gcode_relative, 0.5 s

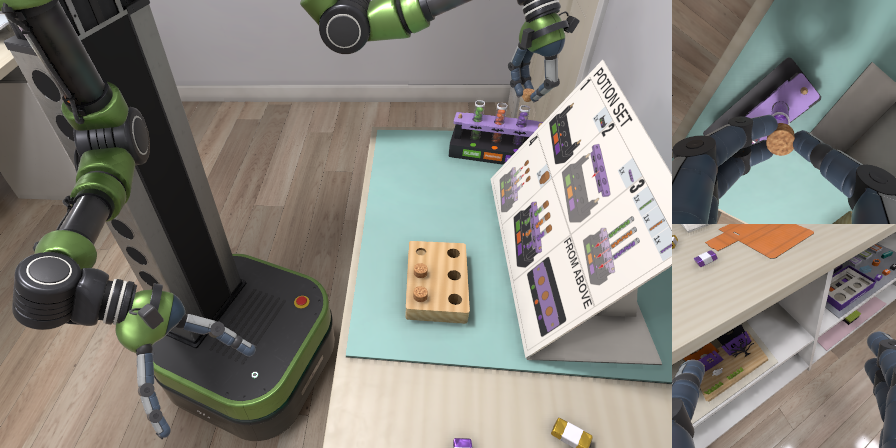R 401 -419 90, 76 -20 -62, -26 -97 0, 126, tips 0 -75 146, 12 74 147, -12 74 147. L 663 336 166, 0 0 -100, 78 -62 0, 12, tips 0 15 144, 12 -14 146, -12 -15 146. Base. Camera 753 -617 705, -37 61 -70, 89 44 -8

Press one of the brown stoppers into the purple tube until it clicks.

T2 G91 G1 X-0.9 Y0.3 Z-19.2 A0.0 B-0.3 C0.0 S0.0
T2 M100 (index) 0.0 1.0 0.0
